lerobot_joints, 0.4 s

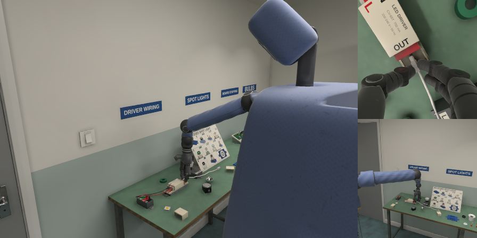R joints 92 34 -119 69 -62 15 150, 921 -333 849, -1 9 -100, 92 -38 -5, 8, tips 0 -14 177, 15 8 176, -15 25 178. Torso joints 781. Base. Camera -215 597 1584, 77 -60 -22, -62 -79 -2
{"j1.pos": 91.7, "j2.pos": 33.5, "j3.pos": -118.6, "j4.pos": 68.8, "j5.pos": -61.8, "j6.pos": 15.2, "j7.pos": 150.4, "grip.pos": 5, "thumb_x.pos": 0.0, "thumb_y.pos": -13.8, "thumb_z.pos": 176.6, "index_x.pos": 15.2, "index_y.pos": 8.1, "index_z.pos": 176.4, "middle_x.pos": -15.2, "middle_y.pos": 25.0, "middle_z.pos": 178.1, "t1.pos": 781.4, "forward.pos": 0.0, "left.pos": 0.0, "turn_left.pos": 0.0}

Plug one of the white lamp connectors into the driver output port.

{"j1.pos": 91.6, "j2.pos": 30.7, "j3.pos": -119.9, "j4.pos": 64.6, "j5.pos": -64.4, "j6.pos": 18.8, "j7.pos": 147.0, "grip.pos": 0, "thumb_x.pos": 0.0, "thumb_y.pos": 4.0, "thumb_z.pos": 170.4, "index_x.pos": 15.2, "index_y.pos": 5.5, "index_z.pos": 175.9, "middle_x.pos": -15.2, "middle_y.pos": 24.5, "middle_z.pos": 177.9, "t1.pos": 781.4, "forward.pos": 0.0, "left.pos": 0.0, "turn_left.pos": 0.0}
